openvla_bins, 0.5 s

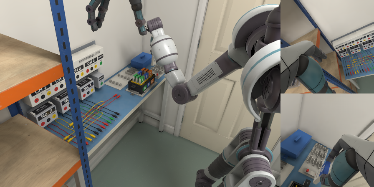R 104 -303 1483, -12 77 63, 52 -49 70, 24, tips 21 28 153, 22 88 154, 9 55 79. L -62 -198 617, -4 81 58, 96 19 -20, 119, tips 21 14 152, 30 -130 154, 6 -130 154. Base. Camera 1651, 4 -81 -58

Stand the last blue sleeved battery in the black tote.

75 167 75 128 128 128 18 128 128 128 128 128 128 128 128 128 128 128 128 128 128 128 255 128 128 128 128 128 128 128 128 128 128 128 128
